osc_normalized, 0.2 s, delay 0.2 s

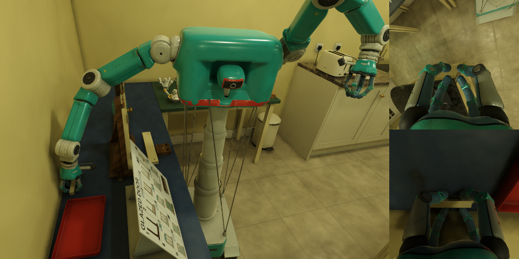R 236 -675 778, 2 -12 -99, 83 -56 8, 34, tips 0 -24 123, 24 0 123, 0 24 123, -24 0 123. L 274 444 1261, 30 -15 -94, -81 -56 -16, 19, tips 0 16 123, 17 0 123, 0 -16 123, -17 0 123. Base. Camera 1000 -277 1585, -83 14 -55, 12 99 7

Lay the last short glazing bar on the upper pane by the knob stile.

[0.000, 0.000, 0.000, 0.000, 0.000, 0.000, 0.58, 0.000, 0.032, -0.003, -0.027, 0.000, 0.000, 0.000, -0.024, 0.000, 0.027, 0.000, 0.000, 0.000, 0.000, 0.000, 0.000, 0.000, 0.000, 0.69, 0.000, 0.000, 0.000, 0.000, 0.000, 0.000, 0.000, 0.000, 0.000, 0.000, 0.000, 0.000, 0.000, 0.000, 0.000]
